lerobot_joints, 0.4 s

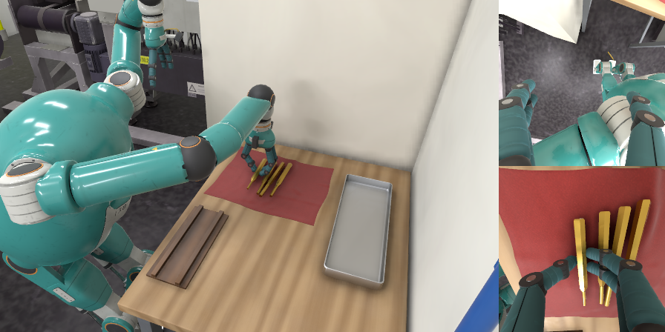R joints 125 12 -76 58 -84 92 -92, 504 153 900, 0 -1 -100, 97 -26 1, 11, tips 0 -15 145, 12 13 146, -12 14 146. L joints 115 133 -29 136 -26 115 -37, 170 328 1111, 0 -1 -100, 0 -100 1, 126, tips 0 75 145, 12 -74 147, -12 -74 147. Torso joints 383. Base. Camera 577 -738 1583, -9 79 -60, 99 12 1
{"right_j1.pos": 125.4, "right_j2.pos": 11.9, "right_j3.pos": -75.8, "right_j4.pos": 58.1, "right_j5.pos": -84.1, "right_j6.pos": 92.0, "right_j7.pos": -92.0, "right_grip.pos": 9, "right_thumb_x.pos": 0.0, "right_thumb_y.pos": -15.0, "right_thumb_z.pos": 144.8, "right_index_x.pos": 11.5, "right_index_y.pos": 13.3, "right_index_z.pos": 146.0, "right_middle_x.pos": -11.5, "right_middle_y.pos": 13.5, "right_middle_z.pos": 145.9, "left_j1.pos": 114.8, "left_j2.pos": 132.7, "left_j3.pos": -29.2, "left_j4.pos": 135.7, "left_j5.pos": -26.4, "left_j6.pos": 114.8, "left_j7.pos": -37.5, "left_grip.pos": 100, "left_thumb_x.pos": 0.0, "left_thumb_y.pos": 75.1, "left_thumb_z.pos": 145.5, "left_index_x.pos": 11.5, "left_index_y.pos": -74.0, "left_index_z.pos": 146.6, "left_middle_x.pos": -11.5, "left_middle_y.pos": -74.0, "left_middle_z.pos": 146.6, "t1.pos": 383.0, "forward.pos": 0.0, "left.pos": 0.0, "turn_left.pos": 0.0}

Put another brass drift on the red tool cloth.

{"right_j1.pos": 128.0, "right_j2.pos": 20.2, "right_j3.pos": -72.9, "right_j4.pos": 69.5, "right_j5.pos": -80.8, "right_j6.pos": 96.0, "right_j7.pos": -83.4, "right_grip.pos": 24, "right_thumb_x.pos": 0.0, "right_thumb_y.pos": -26.8, "right_thumb_z.pos": 145.3, "right_index_x.pos": 11.5, "right_index_y.pos": 26.6, "right_index_z.pos": 146.8, "right_middle_x.pos": -11.5, "right_middle_y.pos": 26.8, "right_middle_z.pos": 146.8, "left_j1.pos": 114.6, "left_j2.pos": 132.5, "left_j3.pos": -29.0, "left_j4.pos": 135.7, "left_j5.pos": -26.3, "left_j6.pos": 114.8, "left_j7.pos": -37.3, "left_grip.pos": 100, "left_thumb_x.pos": 0.0, "left_thumb_y.pos": 75.1, "left_thumb_z.pos": 145.4, "left_index_x.pos": 11.5, "left_index_y.pos": -74.0, "left_index_z.pos": 146.6, "left_middle_x.pos": -11.5, "left_middle_y.pos": -74.0, "left_middle_z.pos": 146.6, "t1.pos": 383.0, "forward.pos": -0.1, "left.pos": -0.1, "turn_left.pos": 0.0}
